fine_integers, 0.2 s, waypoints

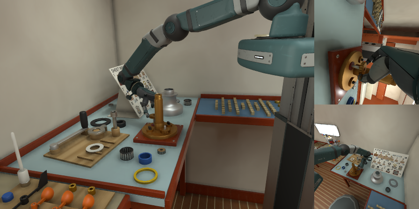R 429 -249 82, -10 74 -67, -99 -13 0, 25, tips 15 19 124, 15 73 126, 7 45 63. Base. Camera 416 645 408, 0 -95 -30, -100 1 -4
42945,-24876,8194,-18581,16211,8242,2509,1465,1894,12416,1496,7290,12550,668,4516,6290,0,0,0

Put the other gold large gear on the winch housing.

42949,-24881,7884,-18584,16211,8243,1000,1526,2939,12238,1611,6199,12364,669,4519,6366,20,0,3
